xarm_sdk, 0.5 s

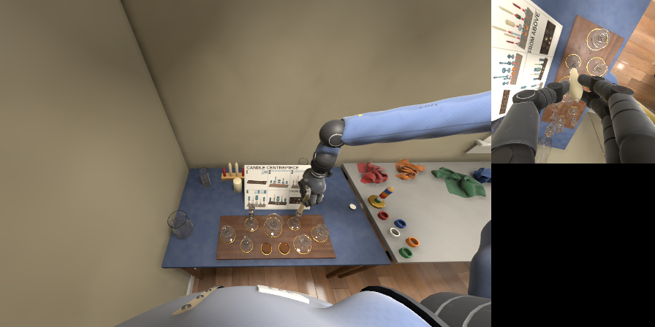R 535 -293 307, -2 0 -100, -95 -31 2, 10, tips 0 -16 176, 15 17 178, -15 15 177. Base. Camera 136 -9 985, 68 0 -74, -1 -100 0
arm.set_servo_cartesian([535.4, -293.4, 307.2, 178.7, 0.2, -71.9])
arm.set_gripper_position(53)
arm.move_thumb(0.0, -15.8, 175.7)
arm.move_index(15.2, 17.1, 177.6)
arm.move_middle(-15.2, 15.3, 177.3)
base.move(0.0, 0.0, 0.0)

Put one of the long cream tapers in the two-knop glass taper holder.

arm.set_servo_cartesian([536.5, -295.6, 288.4, 178.7, 0.1, -71.9])
arm.set_gripper_position(0)
arm.move_thumb(0.0, -6.5, 172.2)
arm.move_index(15.2, 9.3, 174.8)
arm.move_middle(-15.2, 7.7, 174.7)
